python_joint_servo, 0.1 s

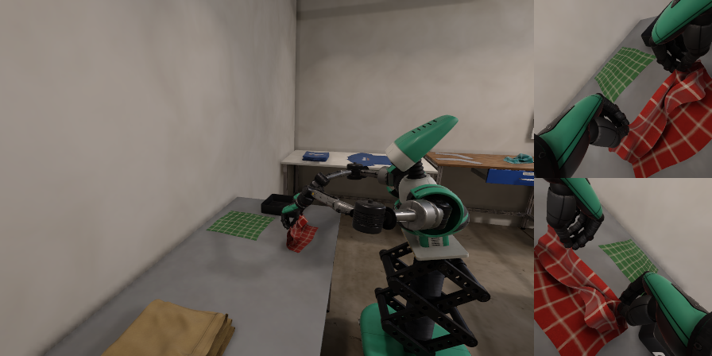R joints 97 44 -83 106 54 -67 55, 600 -89 87, 7 3 -100, 98 20 7, 0, tips 14 46 122, 17 59 126, 4 51 124, -13 49 122, -28 51 109. L joints 112 39 -100 96 72 -57 43, 617 74 94, 0 1 -100, -93 37 0, 0, tips 15 -46 122, 19 -57 125, 4 -53 124, -12 -51 122, -27 -52 110. Torso joints 166. Base. Camera 447 1224 681, 23 -93 -29, -97 -24 -1
right.servo_j([1.695, 0.770, -1.456, 1.846, 0.943, -1.171, 0.968])
right.gripper.move(0.000)
right.move_thumb(0.014, 0.046, 0.122)
right.move_index(0.017, 0.059, 0.126)
right.move_middle(0.004, 0.051, 0.124)
right.move_ring(-0.013, 0.049, 0.122)
right.move_little(-0.028, 0.051, 0.109)
left.servo_j([1.961, 0.674, -1.737, 1.673, 1.258, -0.990, 0.749])
left.gripper.move(0.000)
left.move_thumb(0.015, -0.046, 0.122)
left.move_index(0.019, -0.057, 0.125)
left.move_middle(0.004, -0.053, 0.124)
left.move_ring(-0.012, -0.051, 0.122)
left.move_little(-0.027, -0.052, 0.110)
torso.move(0.166)
base.move(0.000, 0.000, 0.000)

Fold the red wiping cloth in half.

right.servo_j([1.735, 0.773, -1.428, 1.856, 0.999, -1.219, 0.942])
right.move_thumb(0.019, 0.071, 0.108)
right.move_index(0.020, 0.037, 0.117)
right.move_middle(0.005, 0.045, 0.121)
right.move_ring(-0.013, 0.050, 0.122)
right.move_little(-0.028, 0.052, 0.109)
left.servo_j([1.982, 0.687, -1.721, 1.698, 1.272, -1.021, 0.755])
left.move_thumb(0.020, -0.070, 0.109)
left.move_index(0.020, -0.040, 0.118)
left.move_middle(0.004, -0.048, 0.121)
